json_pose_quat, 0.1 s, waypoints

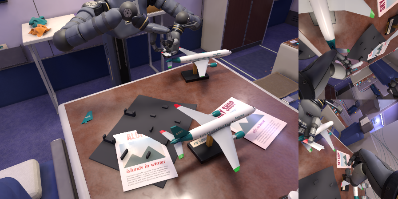R 579 -198 1010, 35 -4 -94, 50 85 16, 3, tips 17 32 107, 18 57 108, 6 43 74, -10 40 66, -21 39 60. L 475 -91 928, 7 -100 -5, -14 -6 99, 0, tips 15 -39 124, 23 -53 125, 7 -52 124, -10 -42 56, -22 -41 51. Base. Camera 1184 -828 1444, -59 51 -62, 69 72 -7
{"right": {"position": [0.579, -0.198, 1.010], "rotation": [0.177, 0.270, 0.946, 0.032], "gripper": 0.003, "thumb": [0.017, 0.032, 0.107], "index": [0.018, 0.057, 0.108], "middle": [0.006, 0.043, 0.074], "ring": [-0.010, 0.040, 0.066], "little": [-0.021, 0.039, 0.060]}, "left": {"position": [0.475, -0.091, 0.928], "rotation": [0.685, 0.725, -0.025, 0.074], "gripper": 0.000, "thumb": [0.015, -0.039, 0.124], "index": [0.023, -0.053, 0.125], "middle": [0.007, -0.052, 0.124], "ring": [-0.010, -0.042, 0.056], "little": [-0.022, -0.041, 0.051]}, "base": [0.000, 0.000, 0.000]}

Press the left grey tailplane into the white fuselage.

{"right": {"position": [0.554, -0.114, 0.928], "rotation": [0.015, 0.349, 0.936, 0.053], "gripper": 0.000, "thumb": [0.018, 0.035, 0.105], "index": [0.019, 0.055, 0.107], "middle": [0.006, 0.043, 0.073]}, "left": {"position": [0.404, -0.027, 0.872], "rotation": [0.676, 0.733, 0.035, 0.060], "gripper": 0.001, "thumb": [0.017, -0.057, 0.116], "index": [0.022, -0.044, 0.122], "middle": [0.005, -0.045, 0.120], "little": [-0.021, -0.041, 0.052]}}
